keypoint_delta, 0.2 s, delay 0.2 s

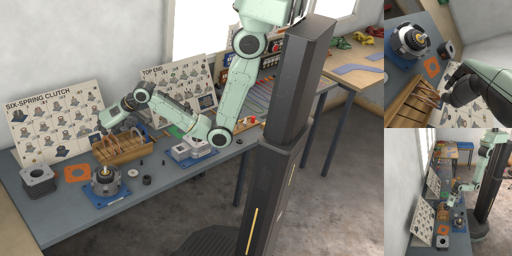R -268 1004 1365, -20 86 47, -86 8 -51, 2, tips 20 41 149, 21 72 150, 8 52 90, -14 48 79. Base. Camera 1178, 4 58 82, 100 -8 0

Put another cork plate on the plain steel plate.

R501522499502499502495499498t500500500i500500500m500500499r500500500 B500500500
